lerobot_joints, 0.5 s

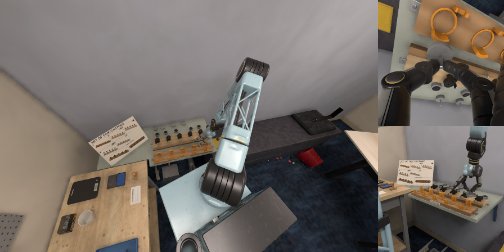R joints 50 64 12 117 -33 -4 -109, 507 -287 1003, 20 12 -97, -12 99 10, 2, tips 0 -13 175, 30 108 171, 0 12 177, -30 108 170. Torso joints 905. Base. Camera 6 169 2049, 54 -28 -79, -47 -89 0
{"j1.pos": 50.3, "j2.pos": 64.0, "j3.pos": 11.8, "j4.pos": 117.1, "j5.pos": -33.3, "j6.pos": -4.4, "j7.pos": -108.6, "grip.pos": 1, "thumb_x.pos": 0.0, "thumb_y.pos": -13.4, "thumb_z.pos": 175.2, "index_x.pos": 30.3, "index_y.pos": 107.6, "index_z.pos": 170.6, "middle_x.pos": 0.0, "middle_y.pos": 12.0, "middle_z.pos": 177.3, "ring_x.pos": -30.3, "ring_y.pos": 107.8, "ring_z.pos": 170.5, "t1.pos": 905.3, "forward.pos": 0.0, "left.pos": 0.0, "turn_left.pos": 0.0}

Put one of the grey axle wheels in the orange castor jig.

{"j1.pos": 50.3, "j2.pos": 63.9, "j3.pos": 11.5, "j4.pos": 117.9, "j5.pos": -33.5, "j6.pos": -4.7, "j7.pos": -108.6, "grip.pos": 0, "thumb_x.pos": 0.0, "thumb_y.pos": -3.7, "thumb_z.pos": 171.4, "index_x.pos": 30.3, "index_y.pos": 107.9, "index_z.pos": 170.6, "middle_x.pos": 0.0, "middle_y.pos": -2.7, "middle_z.pos": 171.1, "ring_x.pos": -30.3, "ring_y.pos": 107.9, "ring_z.pos": 170.6, "t1.pos": 905.3, "forward.pos": 0.0, "left.pos": 0.0, "turn_left.pos": 0.0}
